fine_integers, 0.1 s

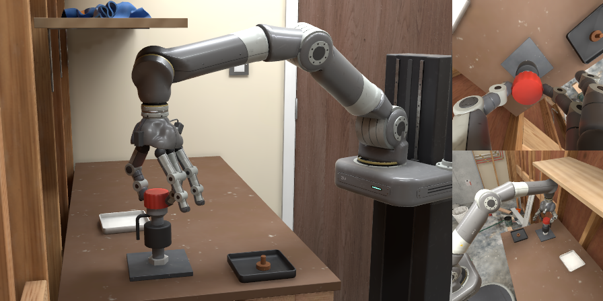R 765 -5 175, 0 0 -100, -43 90 0, 50, tips 0 -39 175, 30 95 176, 0 35 177, -30 98 175. Base. Camera 1327 1165 547, -53 -82 -21, -84 54 0
76462,-489,17498,-6922,30610,21,5047,0,-3875,17518,3034,9470,17621,0,3502,17738,-3034,9777,17550,0,0,0

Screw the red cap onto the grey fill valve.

76469,-476,17381,-1962,31324,5,3577,0,-1874,17024,3034,9436,17636,0,458,16811,-3034,9742,17567,1,1,1
